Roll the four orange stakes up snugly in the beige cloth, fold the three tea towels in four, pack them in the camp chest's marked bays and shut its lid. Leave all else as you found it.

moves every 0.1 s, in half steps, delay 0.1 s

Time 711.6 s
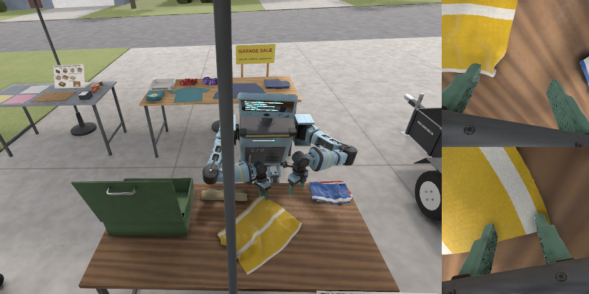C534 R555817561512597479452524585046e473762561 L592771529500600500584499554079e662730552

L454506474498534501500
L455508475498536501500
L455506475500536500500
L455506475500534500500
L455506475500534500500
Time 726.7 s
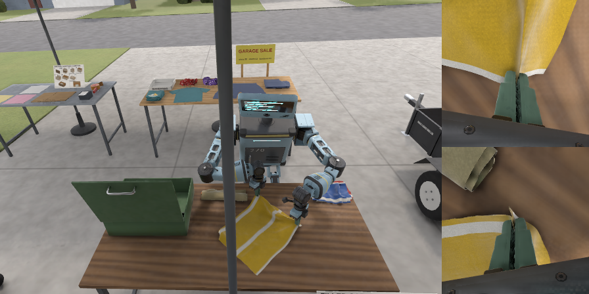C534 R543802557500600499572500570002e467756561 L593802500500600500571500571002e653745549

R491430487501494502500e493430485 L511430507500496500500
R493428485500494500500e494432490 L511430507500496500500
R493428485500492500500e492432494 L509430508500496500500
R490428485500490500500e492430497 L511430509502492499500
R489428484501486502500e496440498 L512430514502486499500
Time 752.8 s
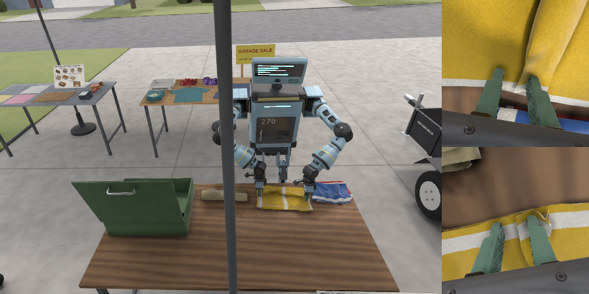C534 R548818572500600500513500599028e492719602 L622817559500600500513500599028e675718594

hold
L501508502503500500500
R500508503503500500500 L501508504504500499500
L501508504504500499500
hold
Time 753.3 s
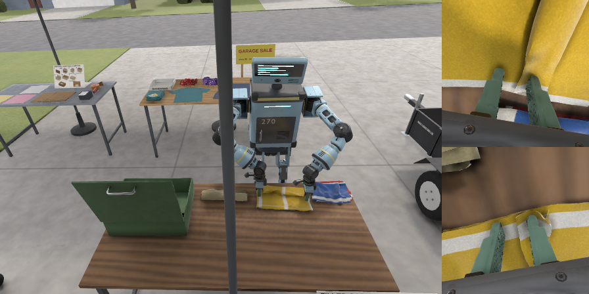C534 R548818572500600501514499599028e492720602 L622817560500600502514498599028e674719594

hold
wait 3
L501508502502500499500
R500508503502500499500 L503508503503500500500
L503508503503500500500
hold
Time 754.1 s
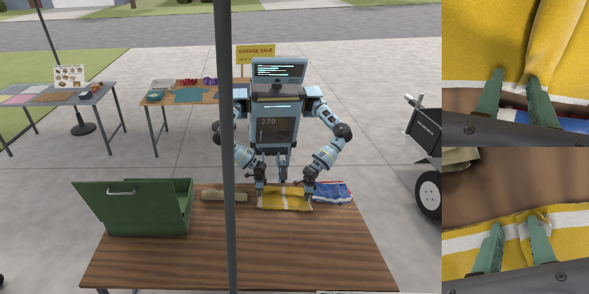C534 R548818572500600502514498599028e492720602 L622817560500600504514496599028e674719594

hold
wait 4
R500506503503500500500 L503510503502500499500
hold
R500508503 L503508503
hold
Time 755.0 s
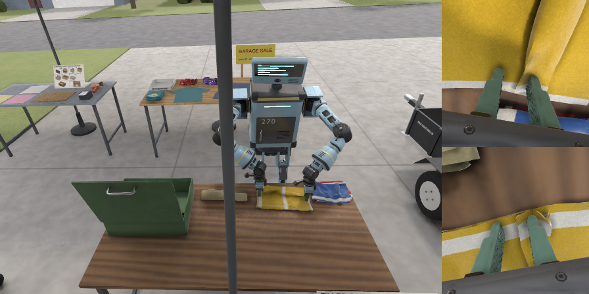C534 R548818572500600503514497599028e492720602 L622817560501600504514496599028e674719594

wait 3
L503508503503500500500
hold
hold
L501510504
hold
L503508503
L503508503502500499500
hold
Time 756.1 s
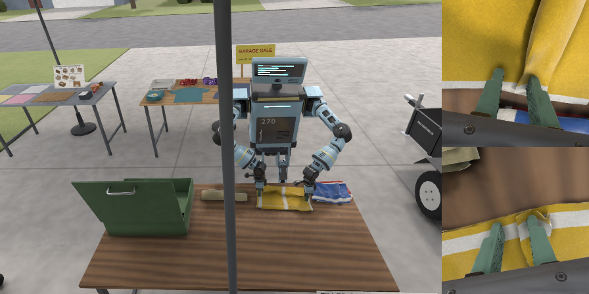C534 R548818572500600503514497599028e492720602 L622817560501600505514495599028e673720594

hold
R500508506500500500540 L501508507500500500540
R500508513500500500540 L503508513500500500540
R500508518500500500540 L503508519497500500540
R500508518498500501531 L504508517497500500530
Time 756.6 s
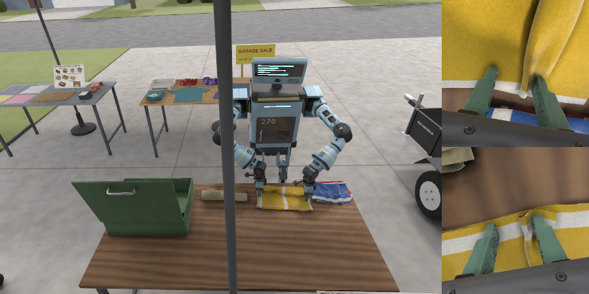C534 R548818575501600502513498599056e491720602 L622817562501600504514496599057e675719594

R500508516 L505508515
R500508516500500500500 L505508515500500500500
R499508514 L503508516500500500497
R499508511
L502508506
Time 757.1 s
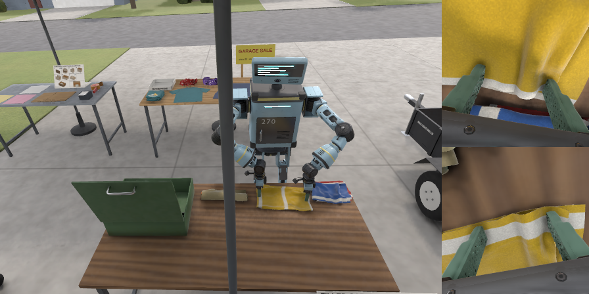C534 R548818578500600501513499599072e490719602 L623818565500600502514498599070e677718595

hold
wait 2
L503508503502500499503
hold
hold
L503508503503500500497
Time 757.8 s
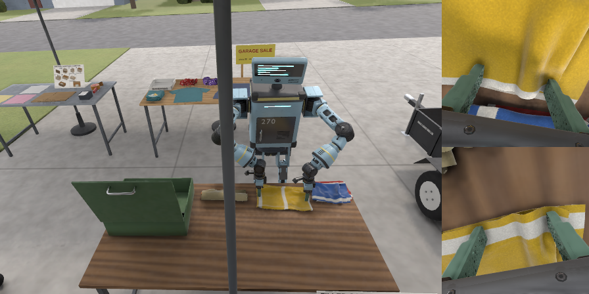C534 R548818578500600501513499599072e490719602 L623818565501600502514498599073e677718595

hold
hold
hold
R500508506502500499514 L501508504502498499518
R499508508 L502508509
R499508511501500502500 L503508510500500500500
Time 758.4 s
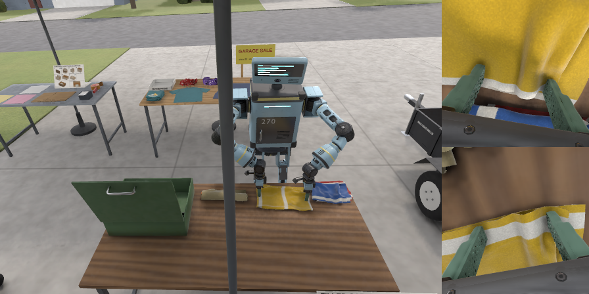C534 R548818578501600501513499599082e490720603 L623818566501600502513498599083e677718595

R499508508 L505508509
L503508510
L504508507
R500508506
hold
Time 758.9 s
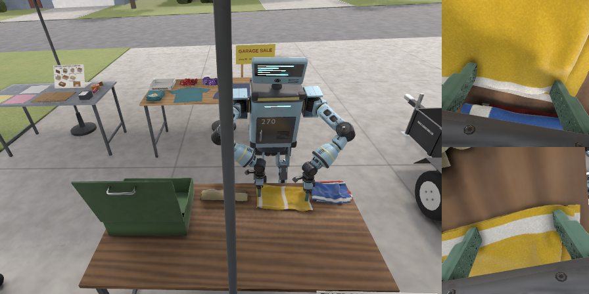C534 R548818579500600500513500599086e490719602 L623818567500600501513499599088e678718595

hold
R498490504 L503492503
R500472503 L501472504
R505446496499500496500 L496446498500500503500
R505436493 L493436498501498504500
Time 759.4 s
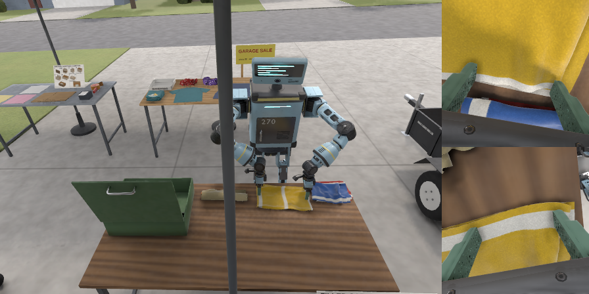C534 R549812579501600500513499599086e488716603 L623811567500600502513499599088e680714595

R505458496500498497500 L494458500
hold
hold
hold
R511468485499500493476 L485468495499498508478
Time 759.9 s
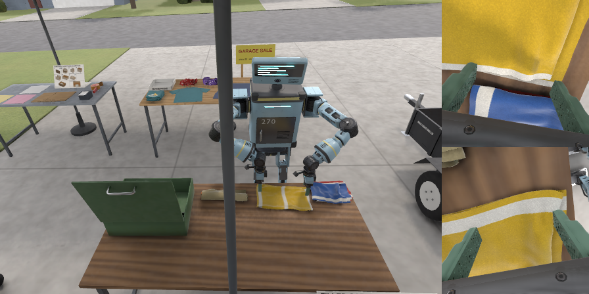C534 R550806579503600500512499599086e487713603 L622806567499600502513498599088e682711596

R523436472497498484500 L469436492500496518500
R531424468499496480500 L464424492500496521500
R530434474500494482500e490474503 L466432495501496520500e516474507
R529434472499496480500e491474502 L467432492501496520500e514474507
R528430471499496480500 L469432492501494520500
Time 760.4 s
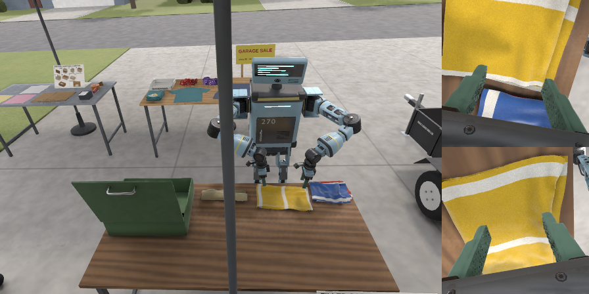C534 R557788571519598499509500600062e483706604 L614787565481598502509500600066e687704598

R529430472499496480500 L468432493501494520500
R529434472498496483500 L468434493502496517500
R523446478498496486500 L474446494502496514500
R517462483499496490500 L482462497502498511500
R508482491500498494500 L490482498
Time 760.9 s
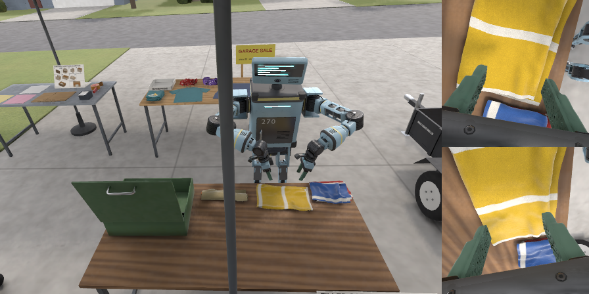C534 R563772565533594498505500600062e482702605 L607771564467594502505500600066e690701599

R504494499 L497494500500500503500
hold
L500502500
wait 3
L500502500
hold
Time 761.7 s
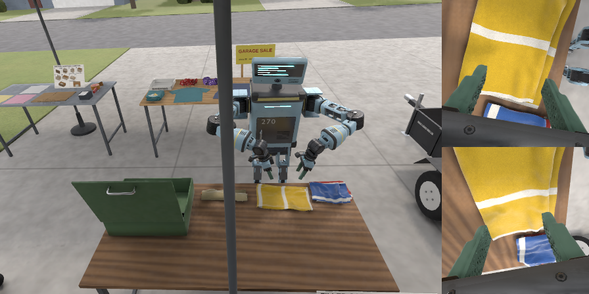C534 R564771564534594499505500600062e482702605 L606771564465594501505500600066e690701600

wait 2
R502504496501508502500 L498504504503492497490
R502506490504516502500 L498506510505484496500
R503508485507524505500 L497508515505476493500
R503512482509530508500 L496510520506470492500e489484496
R507512481508532509500 L494512521508466491500
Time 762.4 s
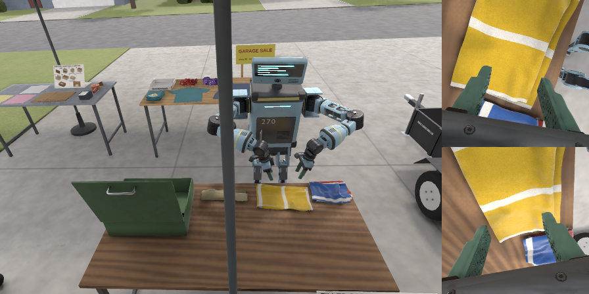C534 R564772562531595498519496598062e485702603 L606772566469595500491497600056e688699599

R506512479508534509500 L496512520508464491500
R504514480509534508500 L495514522509466492500
R504512480509534508500 L495510522509466492500
R506512482509534508500 L495510522508466491500
R507512481508534506500 L494512521508466491500
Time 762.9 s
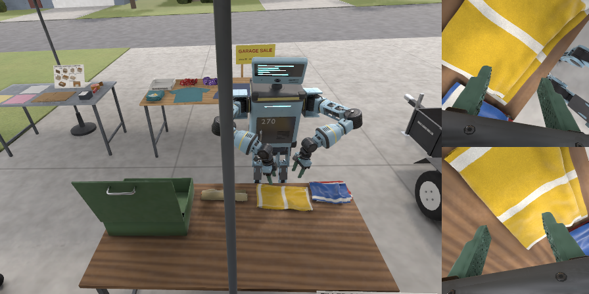C534 R565776557524597497546491588062e492702601 L604775571476597499462491592056e685697598

R507514481507534508500 L494514521509466492500
R508516482508534509500 L493516522509466492500e478494490
R511518482507534508500e538500489 L490520522506466492500
R514522483505534506500e538502489 L487522519505466493500
R521524482501534504500 L483524517502468493500
